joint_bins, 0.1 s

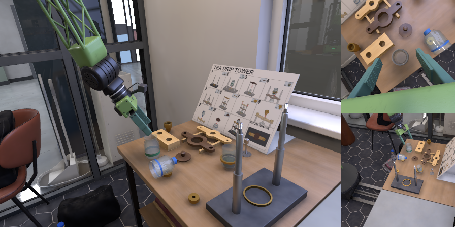R joints -17 51 108 -99 20 -42, 913 175 128, 47 -21 -86, -42 -91 0, 84. Torso joints 736. Base. Camera 625 -455 445, 49 79 -37, 83 -55 -8

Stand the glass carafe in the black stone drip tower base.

128 129 127 127 128 129 206 128 128 128 128
